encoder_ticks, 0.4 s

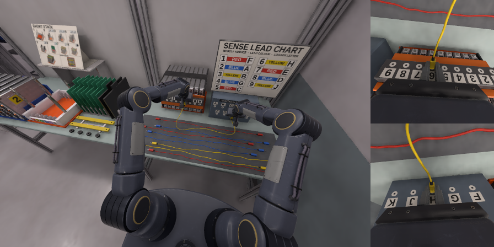R joints 3 60 6 65 -45 32 28, 722 -193 61, 49 0 -87, 0 100 0, 12. L joints 0 58 16 57 -47 50 28, 723 155 130, 42 1 -91, -1 100 0, 12. Torso joints 531. Base. Camera 51 16 717, 63 13 -77, 20 -98 0
2077,2725,2120,2786,1533,2413,2363,12,2049,2709,2229,2696,1511,2617,2365,12,531,0,0,2048

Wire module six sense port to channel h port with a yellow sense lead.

2076,2725,2119,2787,1534,2414,2364,23,2047,2708,2229,2694,1512,2621,2365,25,531,0,0,2048
